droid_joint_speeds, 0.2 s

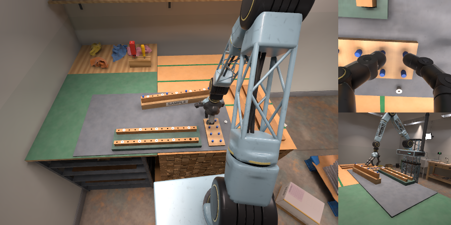R joints 13 39 1 124 0 18 -8, 575 -109 96, 0 1 -100, 100 -7 0, 25, tips 0 -25 176, 30 125 157, 0 23 178, -30 125 157. Torso joints 727. Camera 14 195 938, 60 -7 -80, -11 -99 0

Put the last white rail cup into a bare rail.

[0.46, 0.17, 0.04, -0.21, -0.10, 0.04, -0.33, 0.83, 0.000, 0.000, 0.000, 0.000, 0.000, 0.000, 0.000, 0.000, 0.000, 0.000, 0.000, 0.000, 0.000]
